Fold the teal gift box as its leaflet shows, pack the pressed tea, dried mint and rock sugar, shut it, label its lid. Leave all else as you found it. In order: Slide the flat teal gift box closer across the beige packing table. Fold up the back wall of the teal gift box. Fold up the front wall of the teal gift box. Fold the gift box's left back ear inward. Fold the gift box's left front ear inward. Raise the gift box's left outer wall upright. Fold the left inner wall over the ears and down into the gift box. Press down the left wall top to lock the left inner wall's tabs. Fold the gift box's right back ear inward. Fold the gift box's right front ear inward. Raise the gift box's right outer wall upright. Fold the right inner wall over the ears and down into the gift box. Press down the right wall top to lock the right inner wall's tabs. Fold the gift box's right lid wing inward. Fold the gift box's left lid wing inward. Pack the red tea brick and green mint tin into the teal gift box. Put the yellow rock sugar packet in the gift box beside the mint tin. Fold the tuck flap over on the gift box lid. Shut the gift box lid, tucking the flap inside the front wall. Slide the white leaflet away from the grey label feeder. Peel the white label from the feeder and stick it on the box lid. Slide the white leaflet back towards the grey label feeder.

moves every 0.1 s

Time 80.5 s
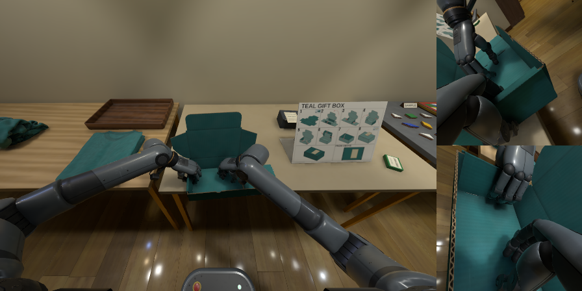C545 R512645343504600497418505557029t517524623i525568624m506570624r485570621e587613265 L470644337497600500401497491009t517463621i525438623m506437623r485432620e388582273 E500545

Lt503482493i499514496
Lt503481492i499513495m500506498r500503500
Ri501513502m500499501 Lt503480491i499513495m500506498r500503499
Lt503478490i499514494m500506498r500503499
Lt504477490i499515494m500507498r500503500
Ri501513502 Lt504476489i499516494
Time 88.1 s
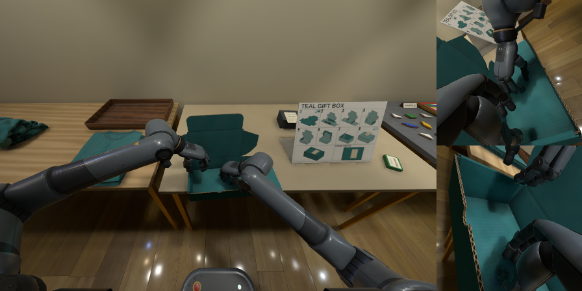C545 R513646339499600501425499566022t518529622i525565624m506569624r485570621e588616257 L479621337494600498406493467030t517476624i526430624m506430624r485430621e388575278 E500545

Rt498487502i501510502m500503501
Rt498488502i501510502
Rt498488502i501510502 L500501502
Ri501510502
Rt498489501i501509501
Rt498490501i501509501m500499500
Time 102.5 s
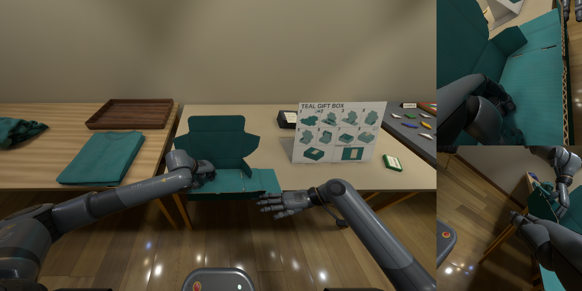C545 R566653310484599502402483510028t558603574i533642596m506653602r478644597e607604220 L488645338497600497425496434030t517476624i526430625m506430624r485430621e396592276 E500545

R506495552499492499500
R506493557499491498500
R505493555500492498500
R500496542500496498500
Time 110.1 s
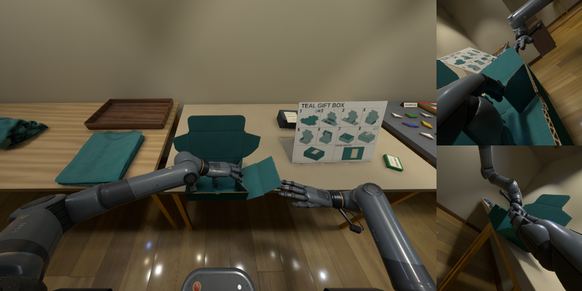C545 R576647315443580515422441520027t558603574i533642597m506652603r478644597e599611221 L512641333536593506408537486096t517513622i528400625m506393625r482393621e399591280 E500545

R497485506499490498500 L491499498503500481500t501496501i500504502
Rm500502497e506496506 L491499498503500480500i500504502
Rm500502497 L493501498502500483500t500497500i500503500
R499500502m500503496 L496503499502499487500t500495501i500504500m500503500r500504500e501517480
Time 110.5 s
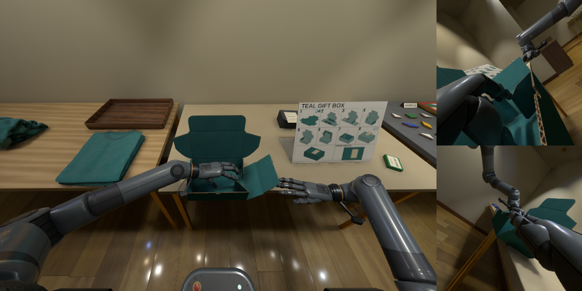C545 R576644316443581511420442516028t558603574i533642597m506654600r478644597e603609226 L509638333556582510419557487095t517510622i528405627m506393625r482393621e395594273 E500545

R496494506500496499500m500501499 L499506501501492493500i500501500r500503500e497505489
R492488510500491498500 L500510504500486498500t500494502m500505500r500504500e493493497
R492488511500491497500 L500511505500486500500t500495501i501494499m500503500e496499495
R494491509500493498500 L503510502500489499500i501491498e504521481
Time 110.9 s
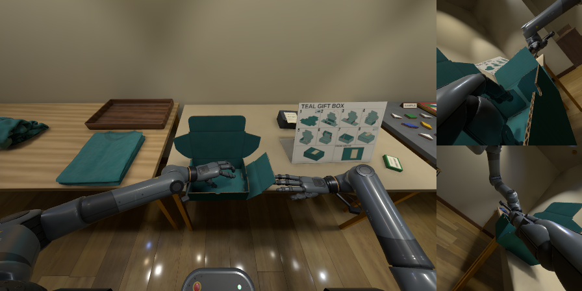C545 R573640319445583506417444507028t558603574i533642597m506654600r478644597e604608232 L507638335554582519422557473084t519502624i528406627m506398625r482398621e392591271 E500545

R495493508499494498500m500500499 L506509499500491499500i501491498e513538469
R494492508499494498500m500499500 L505509499500490499500t498503500i500496498m500503500r500502500
R489490512500494498500 L503510501499487500500t500505500i500500499r500503500
R484488517500495497500m500499501 L501512502498483501500t501503500i500500499r500502500
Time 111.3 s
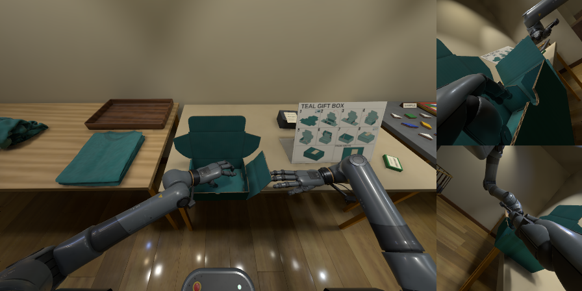C545 R569636323447585500415447500027t558603574i533642597m506652601r478644597e606607239 L507639336548583527427555460082t515500625i528404626m506400625r483400621e400608257 E500545

R481487520500495497500 L499514504498481502500i500499499m500503500r500504500
R478487521500495497500 L498515504497480503500t502501499i500498498m500505500r500505500
R470488527500497496500m500500501 L498515504496480503500t502502499i500498498
R464489531500499496500 L498516504496480502500t502502499i500499498m500505500r500505500
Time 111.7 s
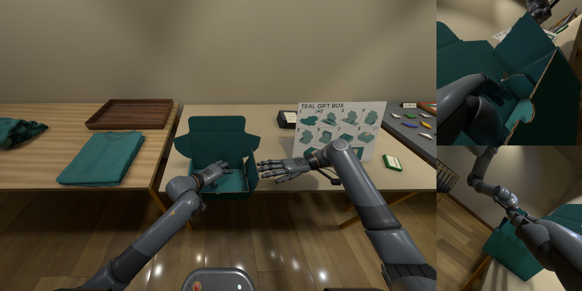C545 R560631331451587497413451495027t558603574i533642597m506651603r478644597e604606250 L506640338536587534436550441075t514496624i528405627m506404625r483404621e419622239 E500545

R474494522m500501500 L497515504496480502500i500500499m500501500r500503500
R490498509500501499500m500502498 L496516503496480503500t503494500i500501500m500504500r500504500e547509472
R500501502m500502497 L497515503495480503500t503480498i499510501m500509499r500504500e535504481
Rm500502497 L497515503495480502500t503476497i499515501m500511499r500504500e526502488
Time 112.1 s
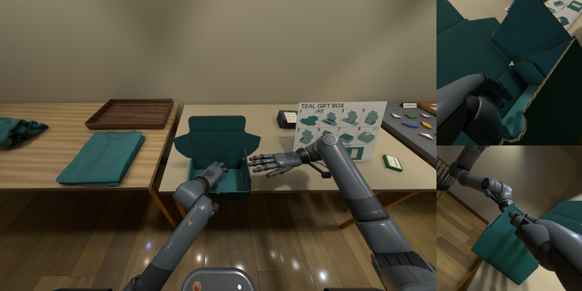C545 R554629337453588498412453495028t558603574i533642597m506653601r478644597e602607256 L503642339519592535456540420053t516481623i527411626m506412624r484410621e437626229 E500545

L497513504496481502500t504471494i499520499m500514499r500504500e520501494
L496508503496481502500t500515502i501493499m500501501e515501499
L496504502495480501500t499524503i501492499m500498501r500504500e510500505
L496503500495481501500t498526504i500496499e506500509
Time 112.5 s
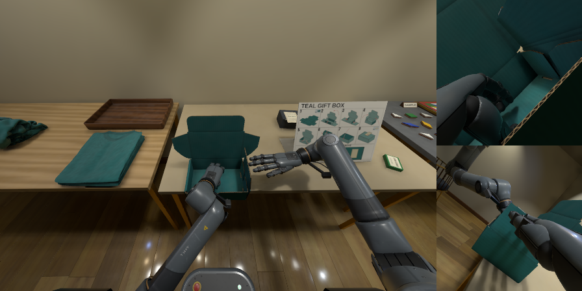C545 R554629336453588498412453495028t558603574i533642597m506654600r478644597e602607255 L501644340508594533479534408041t519472622i527412625m506417625r484414621e443627229 E500545

Rm500500501 L497507499496488501500t498523502i500505499m500500499r500504500e502500506
L498508499t498525502i500503500m500499500r500501500
Rm500499501 L498508500499499501500t498527501
Rm500498502 Lt498530501
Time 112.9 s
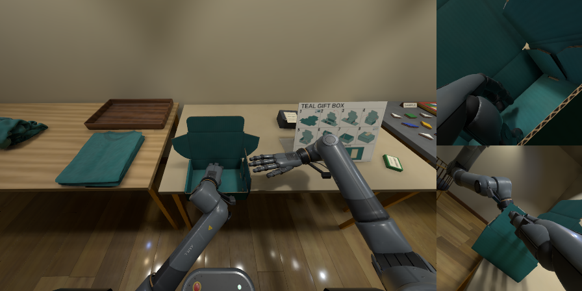C545 R554629336453588498412453495028t558603574i533642597m506654601r478644597e602607255 L500643340506595531486532406045t519477622i527416625m506416625r484416621e444627231 E500545

Lt497531499
Rm499500500 Lt497532498
R499500500 Lt497532497
R498499500 Lt497531497
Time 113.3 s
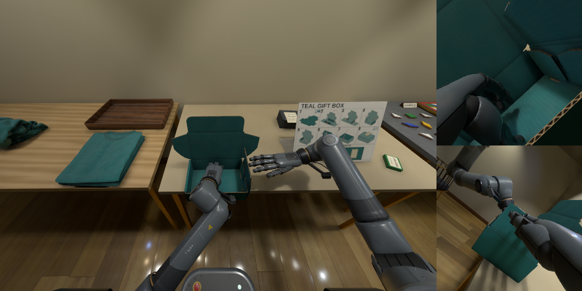C545 R553629336453588498412453496028t558603574i533642597m506653602r478644597e602607255 L500642340506595531486532406055t517487623i527416625m506416625r484416621e444627231 E500545

Lt498529497
L498514498t498526496
Lt499523496
R500501501 Lt499520496
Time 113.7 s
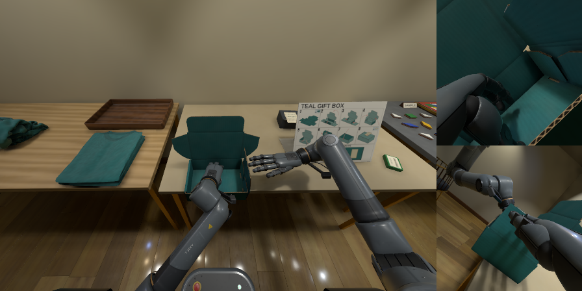C545 R553629336453588498412453495028t558603574i533642597m506653602r478644597e602607255 L501642340505595530485531406062t516494622i527416625m506416625r484416621e444627232 E500545

Lt500515497
Lt501512498
Lt502508499
Lt502507499
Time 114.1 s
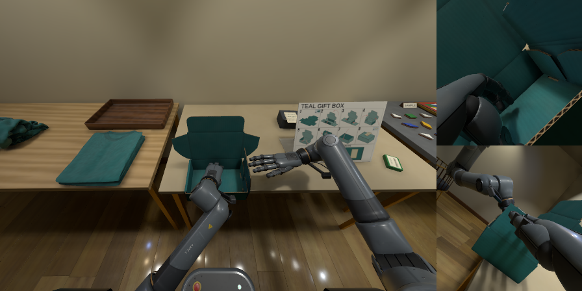C545 R553629336453588498412453496028t558603574i533642597m506653601r478644597e602607255 L500642339505595529485530406064t516496621i527416625m506416625r484416621e444627232 E500545

Lt502506499
hold
hold
Lt502506501
Rm500500499 Lt502505501
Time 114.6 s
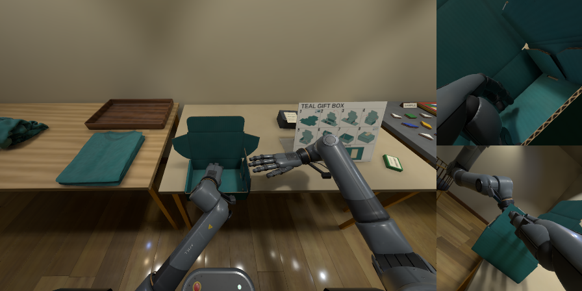C545 R553629336453588498412453496028t558603574i533642597m506653601r478644597e602607255 L500643339505595529485530406064t516496619i527416625m506416625r484416621e444627232 E500545

hold
Lt503504501
Rm500499501
Lt503503502
Rt507496502i500497504m500498503
Rt521474516i498488513m500490510r500496504 Lt503502502
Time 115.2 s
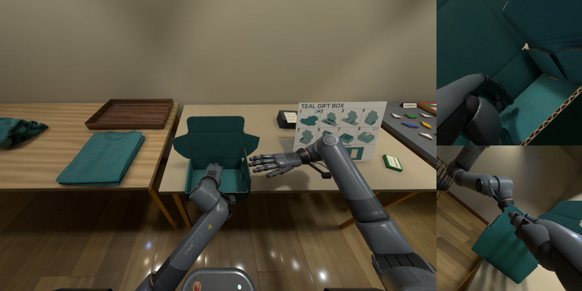C545 R553629336453588498412453495027t558603574i533642597m506652601r478644597e602607255 L500643339505596529485530406063t516495620i527416625m506416625r484416621e444627232 E500545

Rt518445534i497475521m500481515r502486513 Lt503502502
Rt490419545i497474519m500468517r503475519 Lt503501501
Rt445410534i497477514m500470514r503472518 Lt503500501
Rt446437516i498486507m500480507r502481510
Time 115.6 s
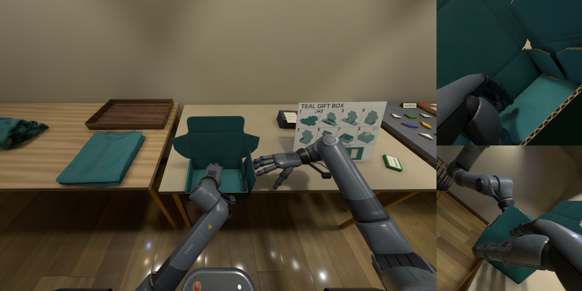C545 R553629336453588498412453495078t558523622i530614620m506620622r481620616e602607255 L500643339505596529485529406061t516494621i527416625m506416625r484416621e444627232 E500545

Rt460465500m500484503r501487505 Lt504499501
Rt485486496m500488501 Lt504499501
Rt493494498m500491501 Lt504498501
Lt504497501
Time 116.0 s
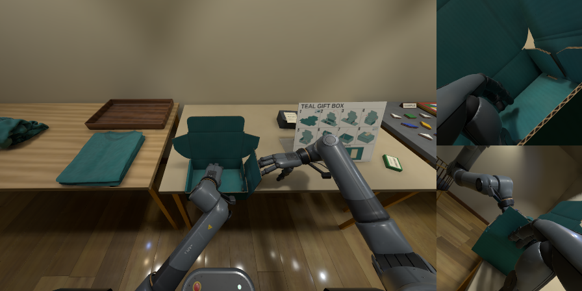C545 R553629336453588498412453495096t520489622i529606623m506604625r482608621e602607255 L500643339505596529485529406060t517492621i527416625m506416625r484416621e444627232 E500545

Rt498499500m500501500 Lt504497501
Rm500504500 Lt504497501
R496499502500501500500t499502500i500499500m500502499r500498500 Lt504497501
R488492501500504501500t500507502i500496501m500499500 Lt504496501
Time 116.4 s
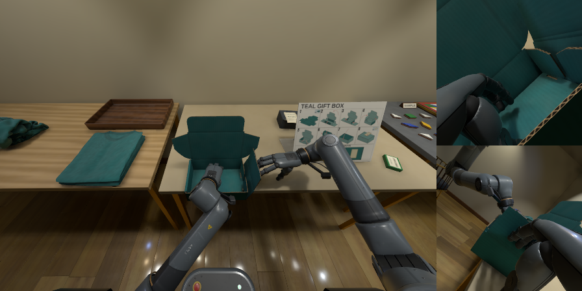C545 R552628336453588499412453496096t517488622i529605624m506603625r482606621e602607255 L500642339505596529485529406059t517491622i527416625m506416625r484416621e444627232 E500545

R482486499500507502500t500504501r500496500
R480485499500508503500 Lt504495501
R481488500500507502500t500501500i500498500m500499499r500497500
R485494501r500498500 Lt504494502
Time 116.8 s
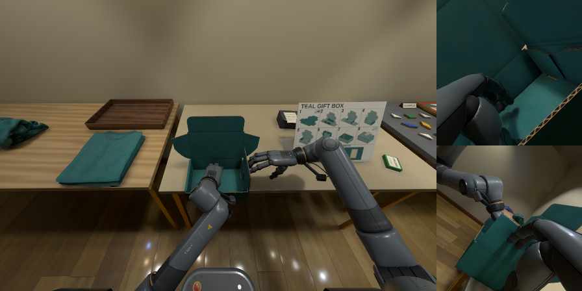C545 R545622335451587503413451505092t517492623i528600625m506602625r482602621e602609251 L500642339505596529485529406059t517491622i527416625m506416625r484416621e444627232 E500545

R487498502t500503501i500498500m500497500r500497500
R488500503
R488501503t500503500m500499500r500496500 Lt505494501
R487502503t500508501i500497500m500498500
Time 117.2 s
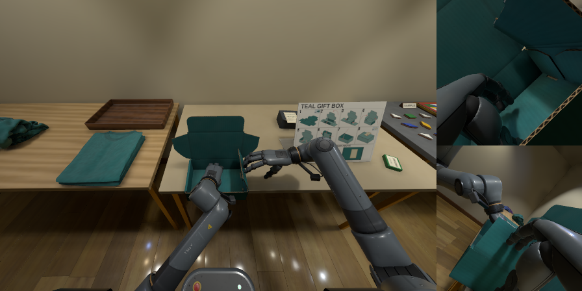C545 R539621335450587504413450505085t517496624i528595625m506599625r483598621e600610251 L500642339505596529485529406059t516491624i527416625m506416625r484416621e444627232 E500545

R487502503t500519502i500492501m500495500r500495500
R486502503499501499500t501533500i499484501m500490500
R486504503499501498500t501532497i499484500m500490500r500495500
R487506503500500498500t502531492i499482498m500488499
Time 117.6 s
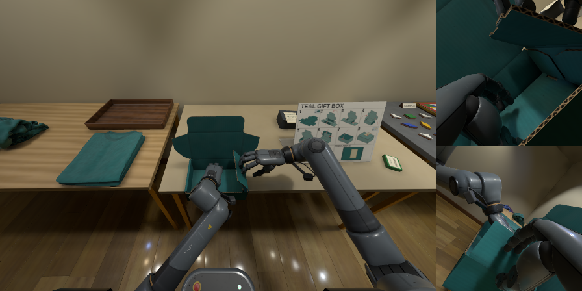C545 R534621335451587503413451506043t518525625i527580626m506590624r483594621e599610253 L500642339505596529485529406059t517491624i527416625m506416625r484416621e444627232 E500545

R488507502500500497500t499487499i500501498m500492500r501488500
R489508502499500497500t498473501i501512499m500500501r500495500
R488510502499500496500t498480502i501506500m500494501r501490500
R487512503500500495500t499489500i501509500m500501500r500499500 Lt505494500
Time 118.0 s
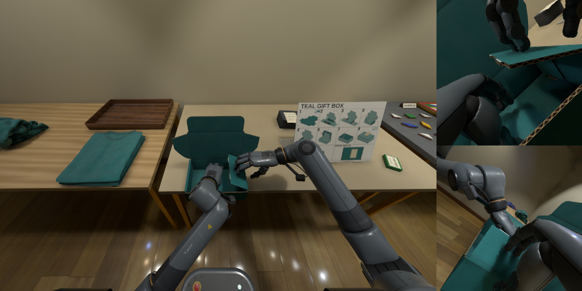C545 R529624335455589503411455506053t517513623i527581624m506583625r484585621e598611254 L500642339505596529484529406059t517491624i527416625m506416625r484416621e444627232 E500545

R488514506499500492500t500496500m500501500
R491515511499500489500i501507500
R495515516499500487500t501500500i500500501m500502500r500499500 Lt505494501
R496514518499500486500t500501500i500497500r500499500
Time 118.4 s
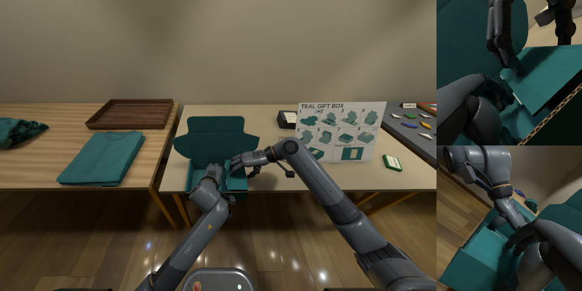C545 R525630339471596502405471506059t517510623i527586625m506584624r484583621e597609260 L500642339505596529485529406058t517490623i527416625m506416625r484416621e444627232 E500545

R497514516499501486500t500504500i500495500m500497500r500497500
R499513510499501488500t500503500i500496500
R501513505499500490500t500510500i500496500r500496500
R502513503499500491500t501515499i500493500m500496500r500496500
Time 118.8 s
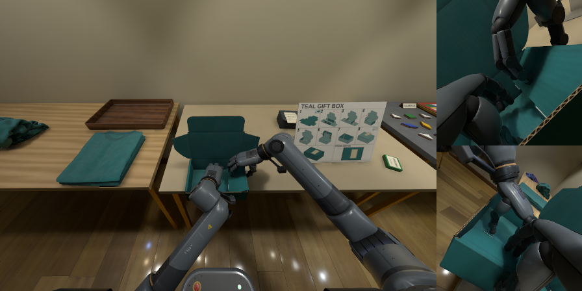C545 R525634342487599501401487506048t517516623i527580625m506582624r484580621e597607267 L500642339505596529485529406058t517490624i527416625m506416625r484416621e445627232 E500545

R502513503499499491500t500508499i500498500m500498500
R503514504500497492500t500504500i500497500m500496500
R503514505500495492500i500497500m500496500r500495500
R504515506499494492500t500502500i500496500m500496500
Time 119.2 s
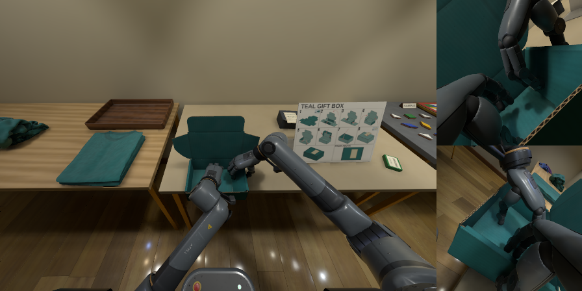C545 R526639342500600501400500501038t517522623i526577625m506578624r485576621e596605270 L500642339505596529485529406058t517490624i527416625m506416625r484416621e445627232 E500545

R504514505499495494500t500503500i500496500m500496500r500495500
R504514504t500504499i500496499m500497500r500499500
R504512503500499499500m500497500r500499500
R504507503t500503500i500497500m500497500r500499500
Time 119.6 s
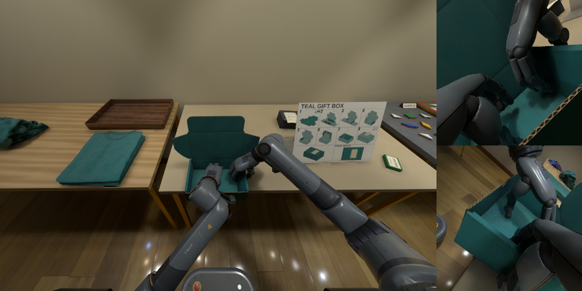C545 R528643343504600501400504498031t517526622i526574624m506574624r485573621e595605272 L500642339505596529485529406058t517490624i527416625m506416625r484416621e445627232 E500545

R503503503t500502500i500497500
R503502503t500503500i500496500m500497500
R504502503t500504499i500495499r500499500 Lt504494500
R504502503t500505499i500494499m500496499
R504501503t500505499i499493499m500495499r500498500
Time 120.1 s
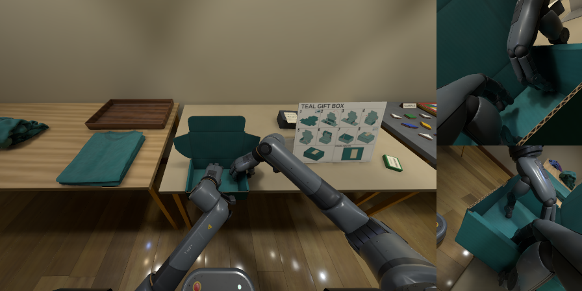C545 R528643343503600501400504498026t517530622i526573624m506573624r485572621e596604271 L500642339505596529485529406057t518489624i527416625m506416625r484416621e445627232 E500545

R504501502t501505499
Rt501506498i499493499m500495499r500498500 Lt502497501
R503501502t501508498i499492499r500498500
Rt501508498i499491499m500495499 Lt501498501
R503501502t501509498m500494499r500497499 Lt501499501
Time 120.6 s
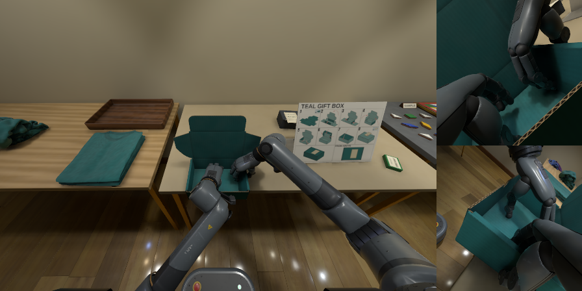C545 R529643343503600501400503498024t517532622i526572625m506572625r485571621e596604271 L501642339505596529485529406056t519488624i527416625m506416625r484416621e445627232 E500545

Rt501510498i499489498
R503501502t501511496m500493498 Lt500500501
Rt501512496i499488497 Lt500501500
Rt501513496m500493498
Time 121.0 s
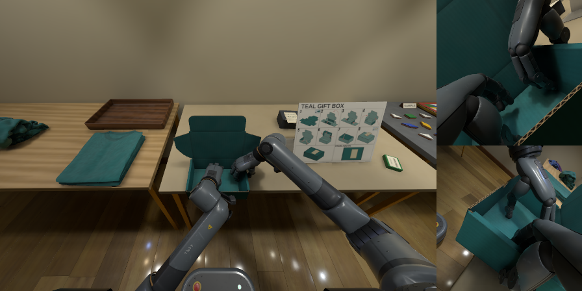C545 R529643343503600500400503498023t517532622i526572625m506572625r485570621e596604271 L501642339506596529485529406056t518488624i527416625m506416625r484416621e445627232 E500545

Ri499487497 Lt500501500
Rt502514495m500492498 Lt499501500
Rt502516495i499485497m500491498 Lt499502500
Rt502517494i499485496r500498500
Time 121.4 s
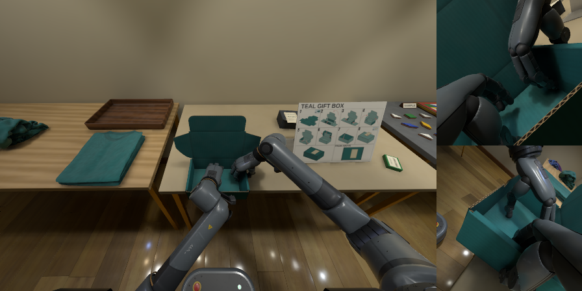C545 R529643343503600500400503498019t517534622i526570624m506570625r485569620e596604271 L501642339505596529485530406057t518489623i527416625m506416625r484416621e445627232 E500545

Rt502518493i499485496m500491497r500498500
Rt502519493i499485496m500491497r500498500
Rt503519493i499485496r500497500 Lt500502501
Rt503519493i499486496m500493498
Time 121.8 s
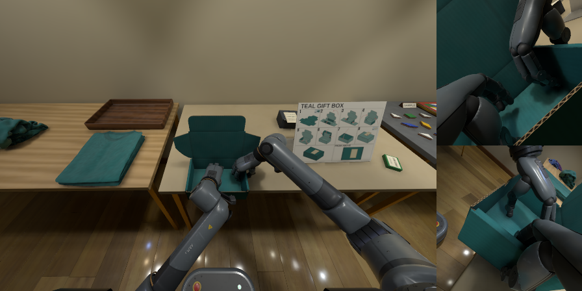C545 R530643343504600500400504498012t517537621i525565624m506566624r486567620e596604271 L501642339505596529485530406057t517489623i527416625m506416625r484416621e444627232 E500545

Rt503520492i499486496m500493498r500497500
Rt503521491i499487495m500494498r500497499 Lt500503501
Rt504521490i499487495m500494498r500497499
Rt504522490i499487496m500494499r500497500
